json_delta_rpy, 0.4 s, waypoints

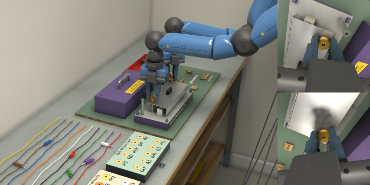R 497 -202 113, 0 0 -100, 99 13 0, 22. L 591 -36 113, 0 0 -100, 94 -34 0, 23. Base. Camera 788 1435 873, -9 -89 -45, -100 8 2

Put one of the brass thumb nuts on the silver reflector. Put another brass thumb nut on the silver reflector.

{"right": {"position": {"x": 0.6, "y": 0.3, "z": -0.2}, "rotation": {"roll": 0.0, "pitch": 0.0, "yaw": -53.5}, "grip": 0.13}, "left": {"position": {"x": 0.8, "y": 0.6, "z": -1.2}, "rotation": {"roll": -0.1, "pitch": 0.0, "yaw": -53.7}, "grip": 0.14}, "base": {"forward": 0.1, "left": 0.4, "turn_left": 0.0}}
